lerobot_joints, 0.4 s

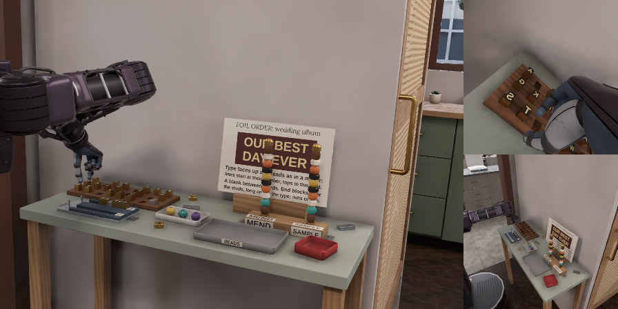R joints 96 1 -115 98 -127 68 -78, 481 121 62, -1 -1 -100, 99 15 -1, 14, tips 13 21 105, 13 57 105, 5 36 61, -8 33 53, -18 33 47. Torso joints 640. Base. Camera -541 -975 462, 83 51 -21, 53 -85 5
{"j1.pos": 96.1, "j2.pos": 1.2, "j3.pos": -114.9, "j4.pos": 98.0, "j5.pos": -126.8, "j6.pos": 67.9, "j7.pos": -77.6, "grip.pos": 17, "thumb_x.pos": 13.1, "thumb_y.pos": 20.5, "thumb_z.pos": 104.6, "index_x.pos": 12.9, "index_y.pos": 57.4, "index_z.pos": 105.1, "middle_x.pos": 5.4, "middle_y.pos": 36.0, "middle_z.pos": 60.9, "ring_x.pos": -8.2, "ring_y.pos": 32.9, "ring_z.pos": 53.2, "little_x.pos": -18.5, "little_y.pos": 33.4, "little_z.pos": 47.2, "t1.pos": 639.9, "forward.pos": 0.0, "left.pos": 0.0, "turn_left.pos": 0.0}

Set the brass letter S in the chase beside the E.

{"j1.pos": 88.3, "j2.pos": -5.9, "j3.pos": -109.1, "j4.pos": 83.6, "j5.pos": -128.7, "j6.pos": 69.7, "j7.pos": -85.5, "grip.pos": 16, "thumb_x.pos": 13.3, "thumb_y.pos": 20.4, "thumb_z.pos": 104.6, "index_x.pos": 12.8, "index_y.pos": 57.1, "index_z.pos": 105.1, "middle_x.pos": 5.2, "middle_y.pos": 36.3, "middle_z.pos": 61.3, "ring_x.pos": -8.2, "ring_y.pos": 33.8, "ring_z.pos": 55.6, "little_x.pos": -17.5, "little_y.pos": 32.3, "little_z.pos": 50.4, "t1.pos": 638.4, "forward.pos": 0.0, "left.pos": 0.0, "turn_left.pos": 0.0}
